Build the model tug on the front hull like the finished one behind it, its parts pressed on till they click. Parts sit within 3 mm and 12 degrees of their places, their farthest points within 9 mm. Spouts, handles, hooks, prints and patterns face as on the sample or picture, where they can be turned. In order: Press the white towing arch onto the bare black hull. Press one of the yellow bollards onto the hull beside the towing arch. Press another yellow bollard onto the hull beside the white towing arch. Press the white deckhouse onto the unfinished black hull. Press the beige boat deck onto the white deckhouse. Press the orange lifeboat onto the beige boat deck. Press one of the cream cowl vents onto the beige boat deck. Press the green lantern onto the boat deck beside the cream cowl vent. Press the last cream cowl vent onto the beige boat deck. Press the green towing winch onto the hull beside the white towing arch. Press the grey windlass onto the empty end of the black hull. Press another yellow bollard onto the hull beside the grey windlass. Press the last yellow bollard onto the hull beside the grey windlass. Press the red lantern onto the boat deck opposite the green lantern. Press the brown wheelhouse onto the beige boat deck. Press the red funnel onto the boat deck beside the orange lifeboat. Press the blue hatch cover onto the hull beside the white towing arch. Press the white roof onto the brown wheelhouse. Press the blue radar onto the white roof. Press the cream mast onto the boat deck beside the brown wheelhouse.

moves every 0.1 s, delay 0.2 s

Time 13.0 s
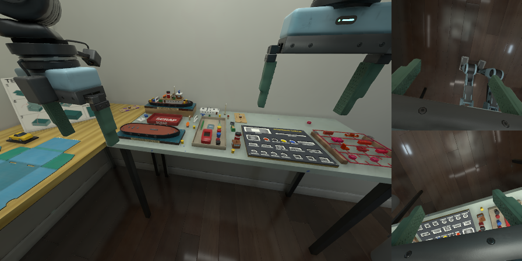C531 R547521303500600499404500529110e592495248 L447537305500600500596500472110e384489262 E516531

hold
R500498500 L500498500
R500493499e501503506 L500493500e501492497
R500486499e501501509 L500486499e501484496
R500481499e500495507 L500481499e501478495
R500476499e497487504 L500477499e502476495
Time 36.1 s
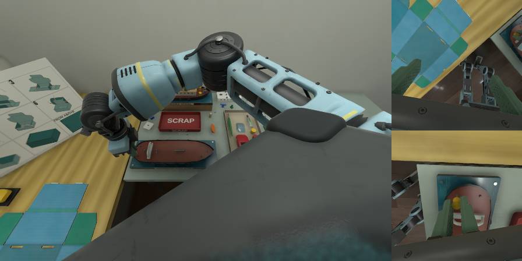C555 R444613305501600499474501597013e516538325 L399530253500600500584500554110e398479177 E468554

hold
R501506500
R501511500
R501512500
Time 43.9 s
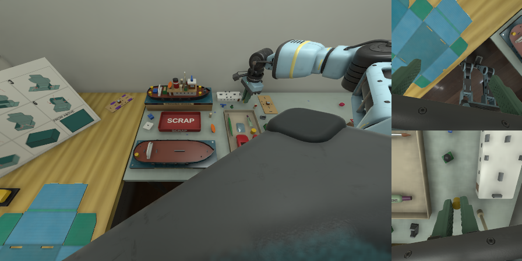C555 R564613382500600499477501597013e609538323 L399530253500600500584500554110e398479176 E468554

R444494469e484493510
R443495468500499500500e478491513
R444496469
R444496468
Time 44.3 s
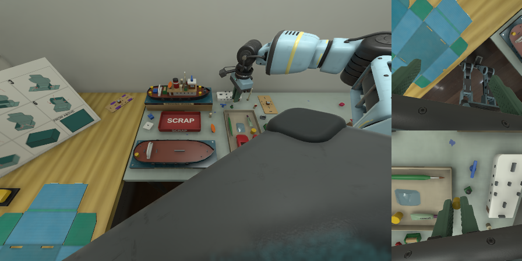C555 R545609371501600499476501597013e603535327 L399530253500600500584500554110e398479177 E468554

R444496468
R443495468e460494515
R444495469e455493514
R444495469e454492511
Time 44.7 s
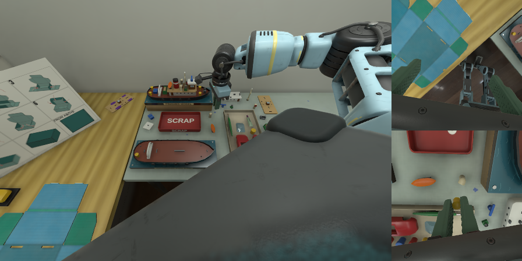C555 R520607357501600499476501597013e588533334 L399530253500600500584500554110e398479177 E468554

R444495468
R444494469
R445497469500499500500
R443495469500499500500
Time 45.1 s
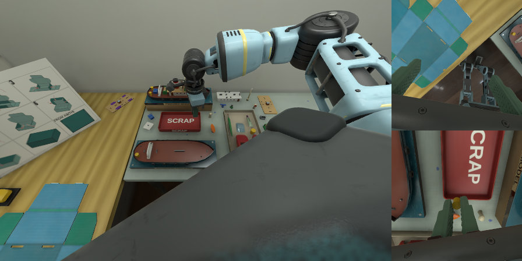C555 R495605344501600499476501597013e566531338 L399531254500600500584500554110e398479177 E468554

R444495469e443496494
R443495468
R444495468
R445497469
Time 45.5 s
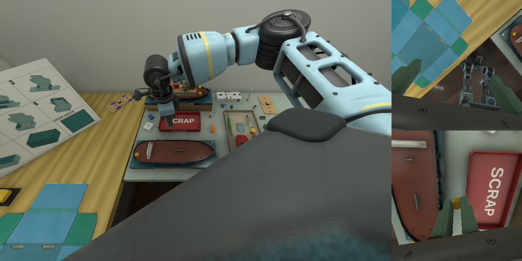C555 R471603330502600499475501597013e541530336 L399531254500600500584500554110e398479177 E468554

R451509473
R461522478
R478527488
R494525497
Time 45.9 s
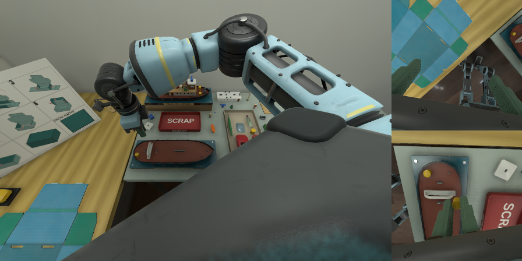C555 R446607316502600499475501597013e520534328 L399531254500600500584500554110e398479177 E468554

R501516501
hold
hold
hold
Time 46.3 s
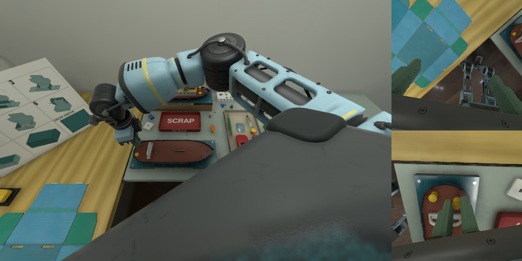C555 R445613315501600499475501597013e518538327 L399530253500600500584500554110e398479177 E468554

R500506501
R500512502499500500500
R500512501
R500508501
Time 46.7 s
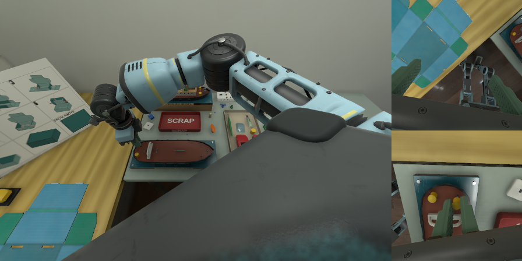C555 R445615316501600499475501597013e518540327 L399531254500600500584500554110e398479177 E468554

R500507500
R501508500
R501509501
R501511501
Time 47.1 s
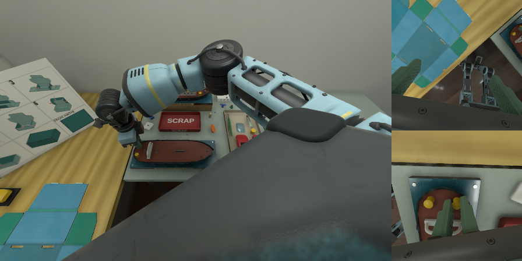C555 R444618316501600498475502597013e517542327 L399531254500600500584500554110e398479177 E468554

hold
R501512501
hold
hold
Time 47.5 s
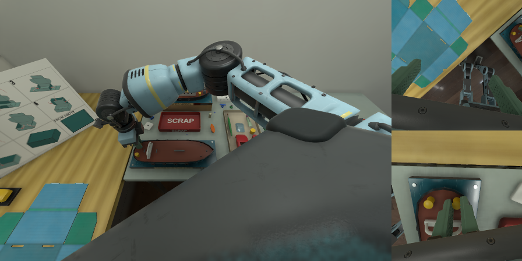C555 R444618316501600498475502597013e517542327 L399531254500600500584500554110e397479177 E468554

R501506501
R501501501e501497501
R501500501e499495500
R501500500500500500510
R501499501500500500509
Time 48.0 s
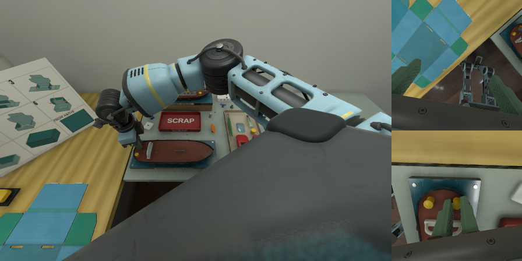C555 R445618316501600498475502597013e518540327 L399530253500600500584500554110e398479177 E468554

hold
hold
R499499499
R499491499
